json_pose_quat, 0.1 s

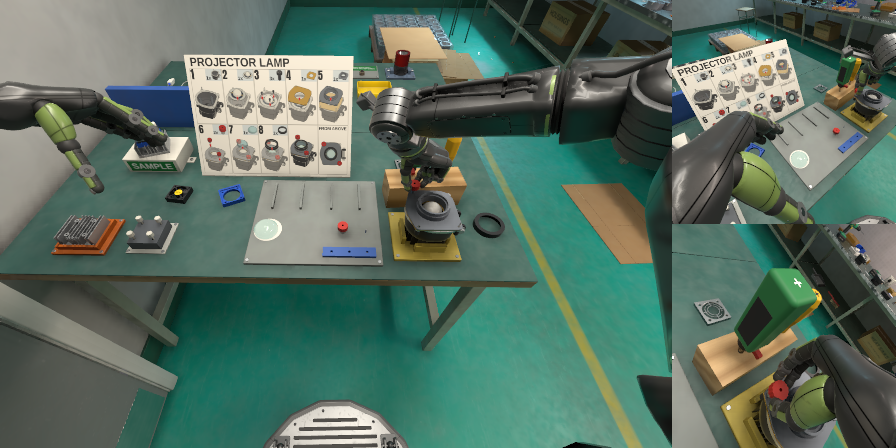R 562 -177 121, 1 0 -100, 49 -87 0, 18, tips 14 31 124, 24 63 125, 6 63 125, -10 40 61, -21 40 55. L 440 293 287, -21 -54 -82, -93 36 1, 96, tips 15 12 123, 21 -106 124, 4 -106 125, -13 -107 122, -28 -104 102. Base. Head -1 51. Camera 99 1 553, 63 -1 -78, -2 -100 0
{"right": {"position": [0.562, -0.177, 0.121], "rotation": [0.001, 0.968, 0.252, 0.002], "gripper": 0.018, "thumb": [0.014, 0.031, 0.124], "index": [0.024, 0.063, 0.125], "middle": [0.006, 0.063, 0.125], "ring": [-0.010, 0.040, 0.061], "little": [-0.021, 0.040, 0.055]}, "left": {"position": [0.440, 0.293, 0.287], "rotation": [0.251, 0.540, -0.786, 0.168], "gripper": 0.096, "thumb": [0.015, 0.012, 0.123], "index": [0.021, -0.106, 0.124], "middle": [0.004, -0.106, 0.125], "ring": [-0.013, -0.107, 0.122], "little": [-0.028, -0.104, 0.102]}, "base": [0.000, 0.000, 0.000], "head": [-0.015, 0.887]}

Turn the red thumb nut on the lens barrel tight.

{"right": {"position": [0.563, -0.176, 0.121], "rotation": [0.001, 1.000, 0.028, 0.001], "gripper": 0.003, "thumb": [0.016, 0.040, 0.122], "index": [0.023, 0.059, 0.124], "middle": [0.006, 0.058, 0.123], "ring": [-0.010, 0.041, 0.058], "little": [-0.021, 0.040, 0.054]}}
